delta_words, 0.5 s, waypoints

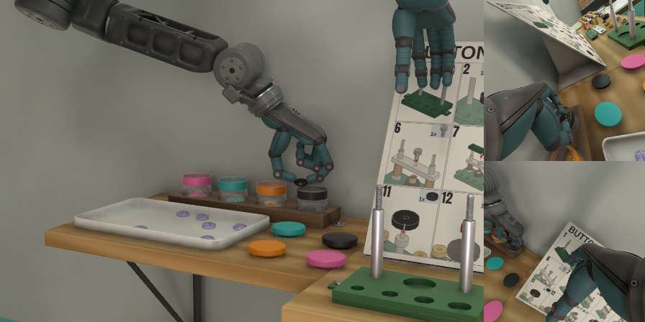R 229 61 958, 0 100 0, 49 0 87, 96, tips 15 -12 123, 21 106 124, 4 106 125, -13 107 122. L 99 246 1176, 2 100 4, -98 1 21, 7, tips 18 -31 106, 18 -62 108, 6 -45 64, -10 -42 57. Camera 312, 0 17 98, 100 0 0

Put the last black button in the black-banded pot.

R right 0 tipaway 0 L right 22 down 7 away 7 tipaway 1 ccw 3 tipright 1 open 4t500504501i500497500m500500500r500501501
